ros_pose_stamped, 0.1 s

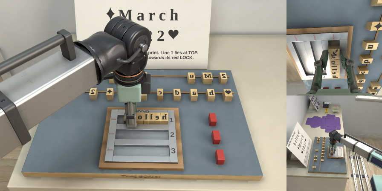R 501 545 56, 0 0 -100, -1 100 0, 34. Camera 551 103 584, -3 70 -72, 100 4 -1
pose: {position: {x: 0.5010, y: 0.5448, z: 0.0563}, orientation: {x: 0.005, y: -1.000, z: 0.001, w: 0.001}}
gripper: {position: 0.0341}

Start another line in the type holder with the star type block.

pose: {position: {x: 0.4992, y: 0.5480, z: 0.0753}, orientation: {x: 0.005, y: -1.000, z: 0.001, w: 0.000}}
